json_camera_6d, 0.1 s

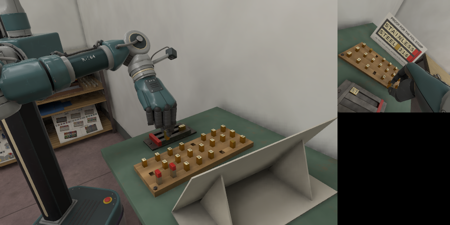R -6 45 570, 9 90 42, 52 32 -79, 1, tips 15 35 124, 16 57 125, 6 44 66, -10 41 60, -21 41 53. Camera 353, -9 -90 -43
{"arm": {"position": [-0.006, 0.045, 0.570], "rotation": [0.852, -0.287, 0.437, 0.516, 0.321, -0.794], "gripper": 0.001, "thumb": [0.015, 0.035, 0.124], "index": [0.016, 0.057, 0.125], "middle": [0.006, 0.044, 0.066], "ring": [-0.010, 0.041, 0.060], "little": [-0.021, 0.041, 0.053]}}

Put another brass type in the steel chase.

{"arm": {"position": [0.010, 0.026, 0.609], "rotation": [0.852, -0.287, 0.438, 0.516, 0.322, -0.794], "gripper": 0.000, "thumb": [0.015, 0.041, 0.123], "index": [0.017, 0.051, 0.124], "middle": [0.006, 0.044, 0.066], "ring": [-0.010, 0.041, 0.059], "little": [-0.021, 0.041, 0.053]}}
